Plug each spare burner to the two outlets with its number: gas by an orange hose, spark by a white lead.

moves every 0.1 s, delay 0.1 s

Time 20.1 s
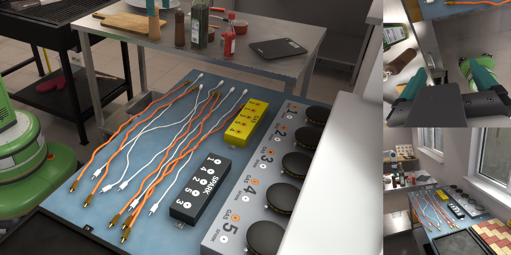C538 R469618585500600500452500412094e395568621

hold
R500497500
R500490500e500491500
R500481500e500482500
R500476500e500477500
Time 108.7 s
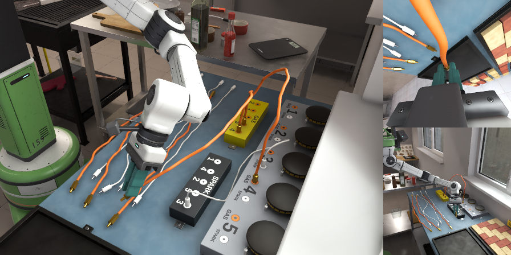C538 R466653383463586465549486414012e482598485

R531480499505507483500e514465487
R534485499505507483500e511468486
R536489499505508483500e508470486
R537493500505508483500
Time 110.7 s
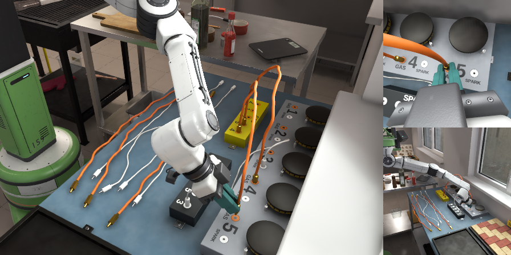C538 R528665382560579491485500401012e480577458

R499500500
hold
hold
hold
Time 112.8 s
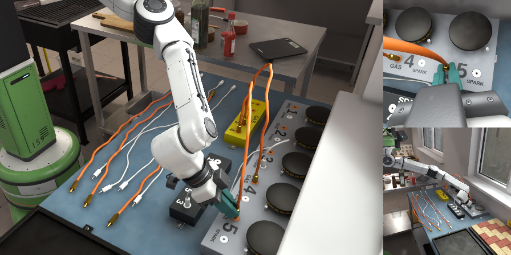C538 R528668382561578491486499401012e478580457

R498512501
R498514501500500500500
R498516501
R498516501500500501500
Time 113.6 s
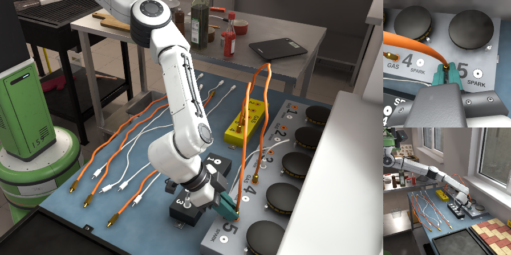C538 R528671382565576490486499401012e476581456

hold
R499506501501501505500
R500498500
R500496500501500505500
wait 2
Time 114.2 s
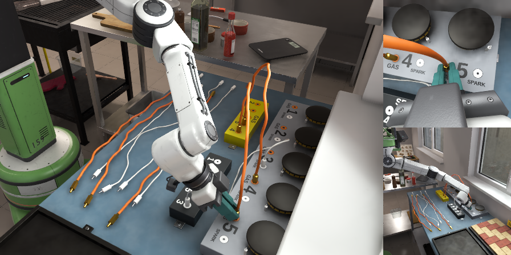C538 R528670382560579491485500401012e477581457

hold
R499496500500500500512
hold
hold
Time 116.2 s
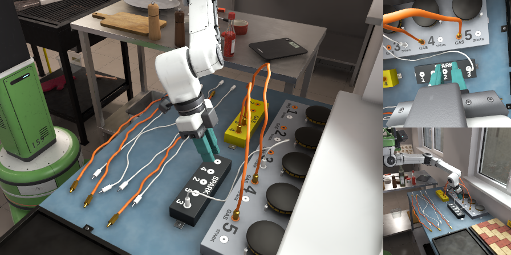C538 R514643403536591482456500410021e497560490

R495493547507515511500
R497497548507515511500e501496543
R498498548508516510500e500493536
R499499548509516509500
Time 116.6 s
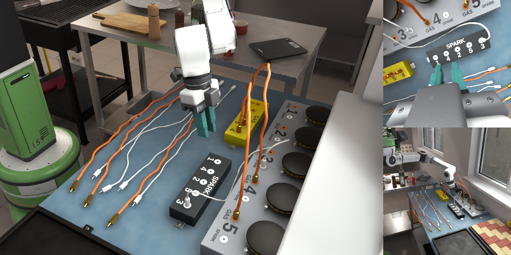C538 R512640424516598486435500424021e499558509

R500500548509515509500
R500500547509515508500
R501500547510515508500e497493522
R502500547511515507500e496495522
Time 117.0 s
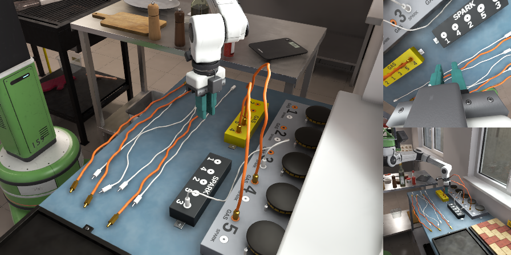C538 R512640444502600497420500440021e498556522

R504499547511515506500e495504521
R504500547511516506500e494510521
R505500547511516505500e494509519
R506500547512515505500e493512519
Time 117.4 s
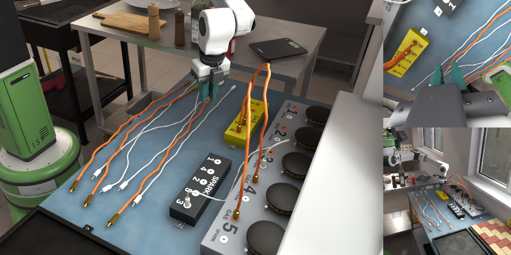C538 R513640464494599513409500459021e496557531

R508500547512515504500e494507516
R509500546512515503500e495499515
R510499546512515502500e495500514
R512500546513515502500e494502515
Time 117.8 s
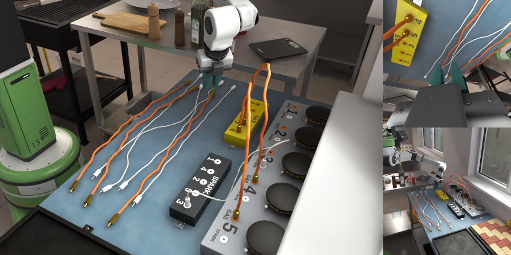C538 R516640484494595530402500480021e493559539

R513500545513515501500e494505513
R514503545512516500500e493503515
R514506544512516499500e494501513
R515511543513515499500e496499509
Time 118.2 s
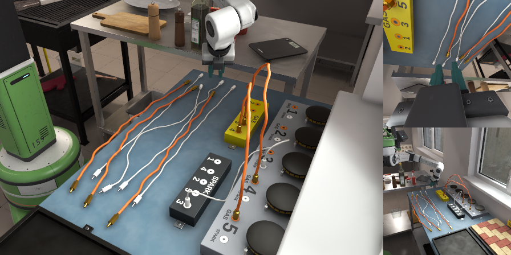C538 R522641503501588547400500503021e490561545

R515515540513515498500e496504507
R515521538512515497500e496504507
R514525536511516497500
R514530533512515496500
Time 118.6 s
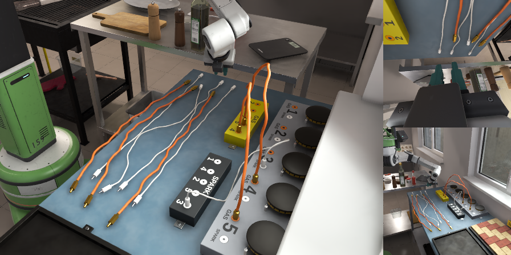C538 R528649519515578560403500524021e488562549

R513533529511515496500
R511535524511515495500
R510534520510514495500
R508529514507510496500
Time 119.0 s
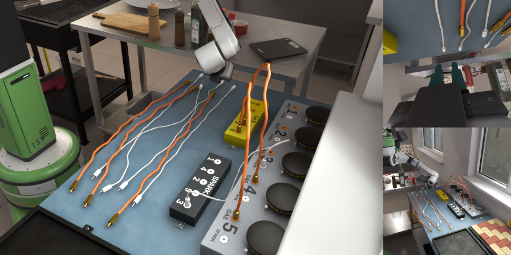C538 R533662531534566567411500545021e488567548

R505521509504507497500
R502511504
R500504501
R500500500
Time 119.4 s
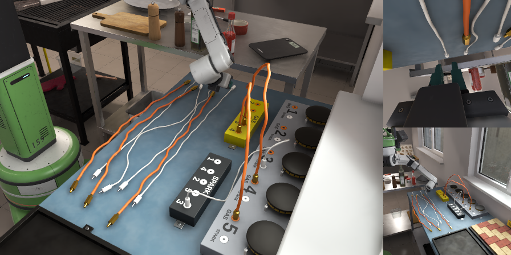C538 R535670535542561567415500552021e487572546

hold
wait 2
R508507513500501500500
R516514526500502501500e490512512
R518517530e488516513
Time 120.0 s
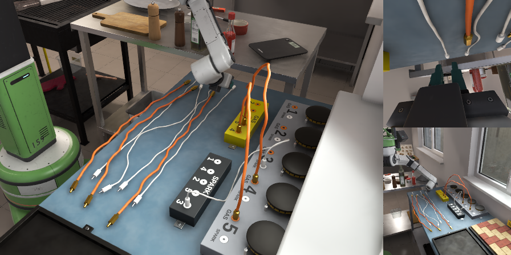C538 R538672538542561567415500553021e487573546

R514516524
R510514516
R506512510
R503508504
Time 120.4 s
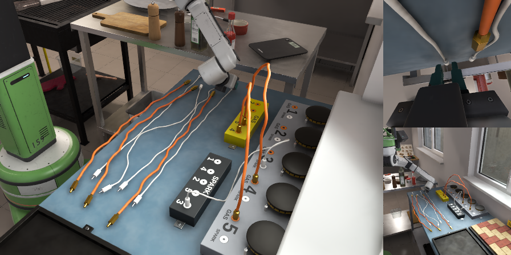C538 R543679547542562567416499554021e483579550

R501505501
R500502500
hold
R500501500500500500479
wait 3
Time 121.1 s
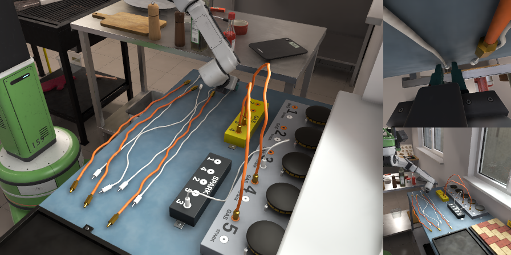C538 R544680548542562567416500554021e483580549

hold
hold
hold
hold
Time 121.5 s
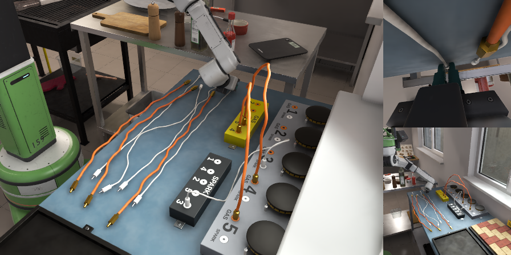C538 R544680548542561566416500554011e483580549

R499498501
R499494500
R499483499498499500500
R499473496495497500500
R497462490490495501500
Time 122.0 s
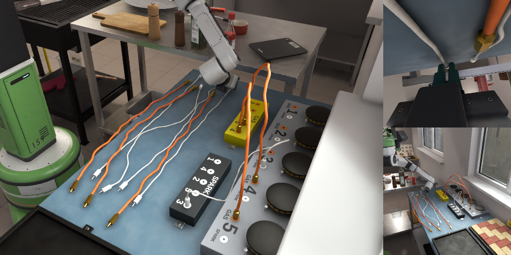C538 R544677547542562566415500553011e483578551

R495457481485493502500
R493458470483492502500e496471518
R491463461482491502500e498478511
R489472453482491502500e499489505
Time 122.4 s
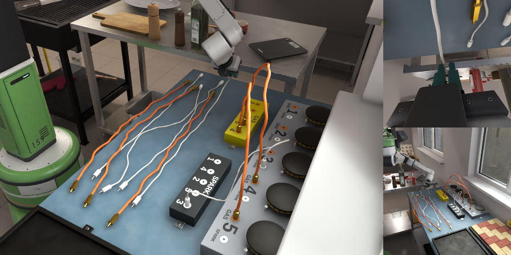C538 R542663542536573558412507546011e481566559

R488479449481491502500e500497501
R487486446481492502500
R487490444481492502500
R487494444482492502500
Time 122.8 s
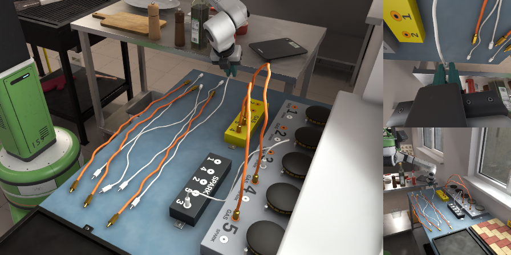C538 R537651519527588539406516530011e481564560

R488497444482492502500
R487499445482491501500e502517490
R487500445481491501500e501519489
R487500444481492502500e500521489
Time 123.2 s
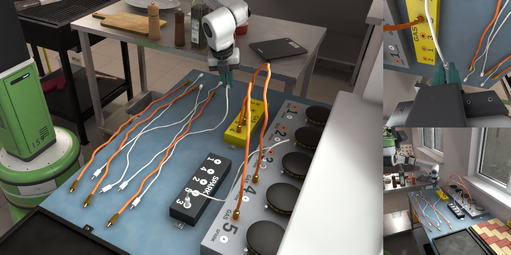C538 R532650496522596518403519514011e482570556

R487500444481492502500e499523488
R487500444482492501500e499523486
R487500444482492501500e498524485
R487500445482492502500e497525485
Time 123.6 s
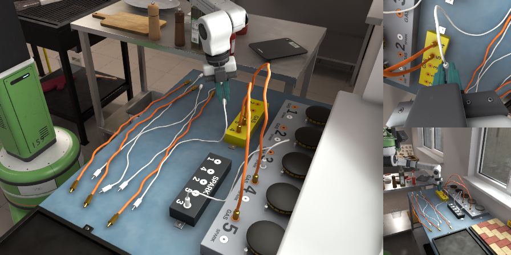C538 R527650475519598497402519499011e482579551

R487500445481492502500e496526484
R487500444481491501500
R486502444481491501500
R487507445481492501500
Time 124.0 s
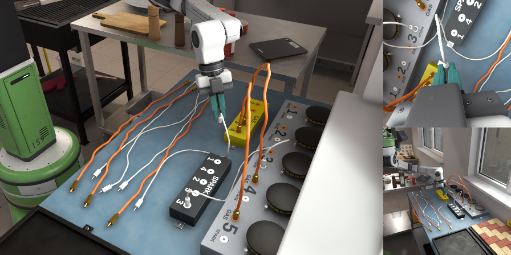C538 R522650452518595473403514483011e481590544

R488514448482492502500
R490522456483492502500e482533482
R492528466485493501500e479531486
R495528480490496500500e482524491
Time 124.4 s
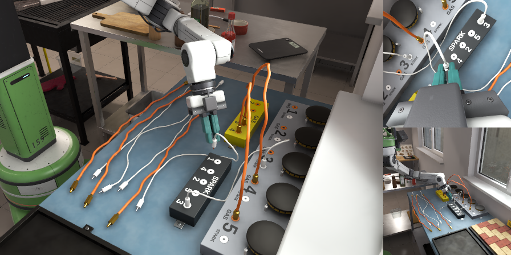C538 R517654430520585452405505468011e475604535

R497524491495498500500e488516495
R500514498
hold
hold
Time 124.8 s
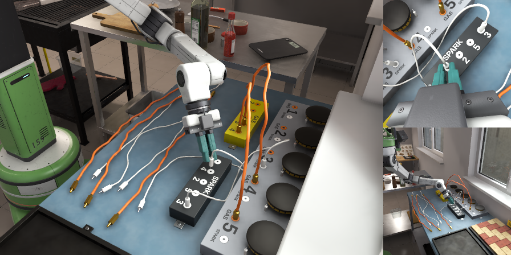C538 R515665422522579443407499463011e470611532

hold
hold
hold
hold
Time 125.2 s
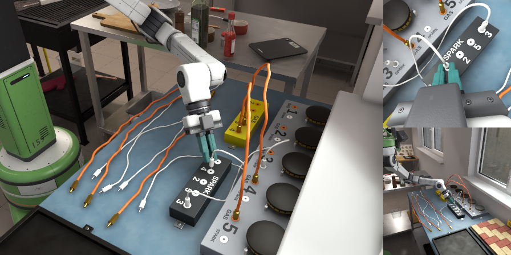C538 R515665422523579443407500463011e470611532

hold
hold
hold
hold
R499503500
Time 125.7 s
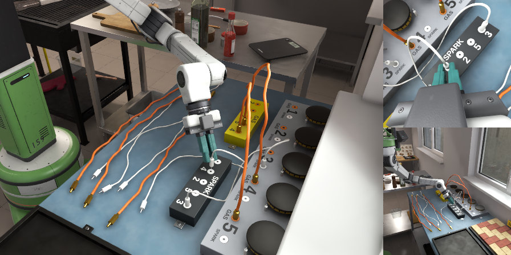C538 R515665422523579443407500463011e470611532

R499507500
R499508501
R500507501
R500506500
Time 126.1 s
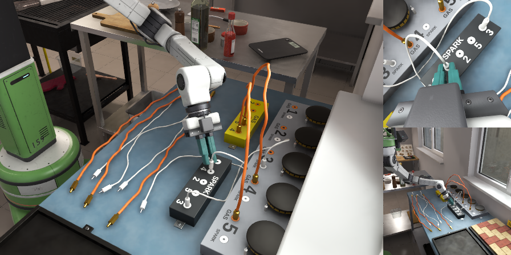C538 R515668422523579443407500463011e470612532

R499506500
R499505500
hold
hold
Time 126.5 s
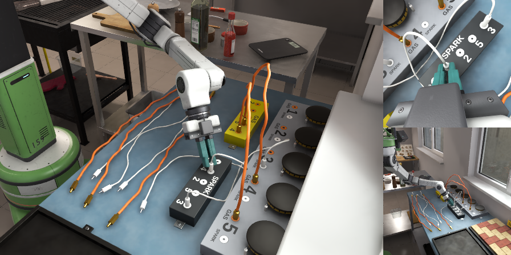C538 R515670422523579443407500463011e469613531

hold
R499504500
R499508501500500499500
R499510501
R499510501
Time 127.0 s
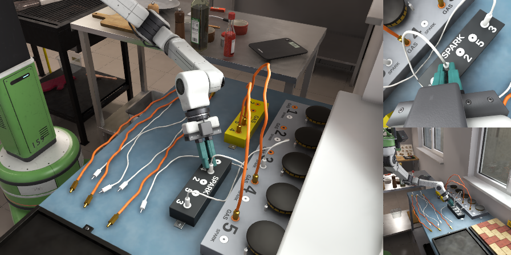C538 R515671422524578442407500463011e468613531

R499512501
R499514500
R499515501
hold
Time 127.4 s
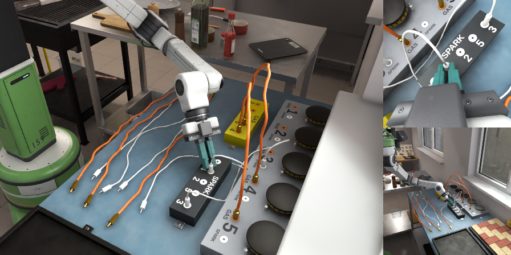C538 R515671422524576440407500463011e467614532

hold
R499507501
R499500501505500502500
R499498501504500502500
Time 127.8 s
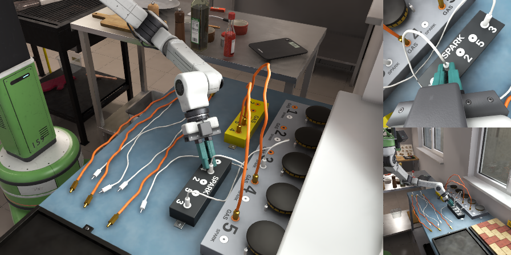C538 R515671422524576440407500463011e467615532

hold
hold
R500498501500500501511
hold
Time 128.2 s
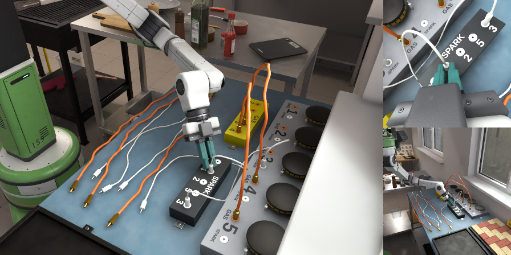C538 R515671422523579443407500462011e468614531

hold
hold
hold
hold
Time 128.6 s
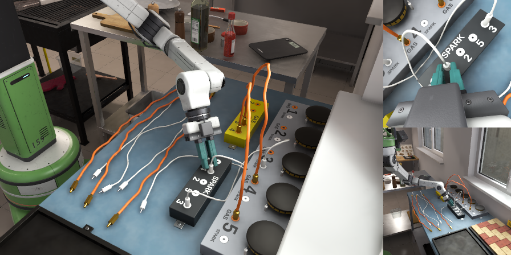C538 R515671422523579443407500462020e468614531

R499500500
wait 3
R498489505
R496477510501500500500e504491513
R495469514505499501500e510484513
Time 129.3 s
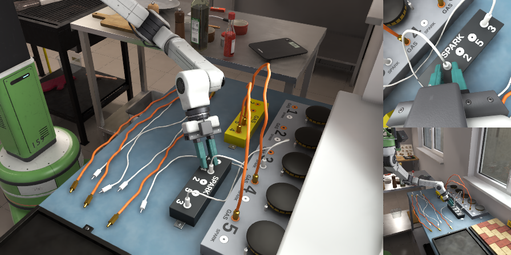C538 R514669423523579443407499462022e468613532

R494469515509498503500e516480507
R494472513513497506500
R495476512516496508500
R496477511518494508500
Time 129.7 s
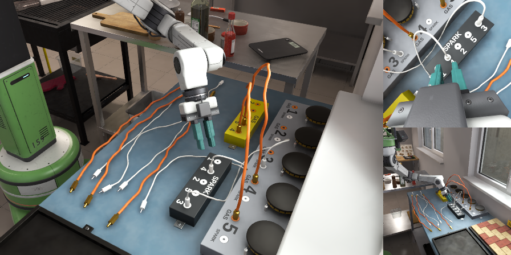C538 R512657429521586453408500460022e474606535

R496478513518493508500
R495479514517492509500
R495480515516491509500
R495481517515491509500
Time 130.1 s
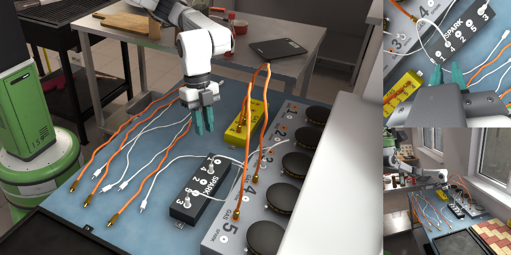C538 R511649434514596474412500453022e484595529

R495483519515490510500
R496487521514489510500e510484490
R495491522513488510500e507488494
R492496522512487510500e505490497
